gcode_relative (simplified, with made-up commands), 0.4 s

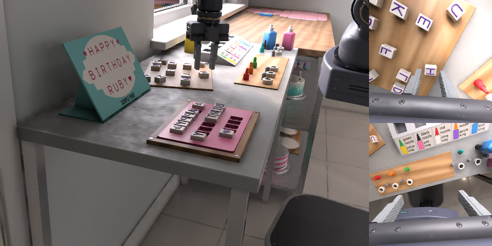R 365 -96 270, 0 0 -100, 0 -100 0, 110. L 470 238 44, 0 0 -100, -70 -72 0, 35. Camera 16 1236 322, 42 -82 -39, -88 -48 6

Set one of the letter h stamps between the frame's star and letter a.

T2 G91 G1 X0.3 Y-0.6 Z-14.2
